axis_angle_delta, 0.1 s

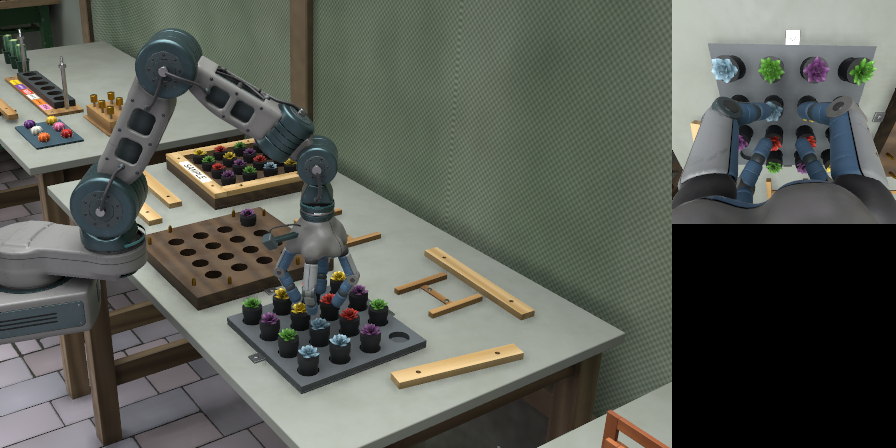R 538 -206 97, 0 1 -100, 50 87 0, 54, tips 0 -37 158, 37 0 158, 0 37 158, -37 0 158. Base. Camera 88 -1547 894, 31 85 -42, 94 -34 1

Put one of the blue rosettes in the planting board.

position: 0.1 -1.9 -0.8; rotation: -0.88 -0.45 -0.12 0.4; gripper: 5.5; thumb: 0.0 -0.1 0.0; index: 0.1 0.0 0.0; middle: 0.0 0.0 0.0; ring: -0.1 0.0 0.0
base: 0.0 0.0 0.0
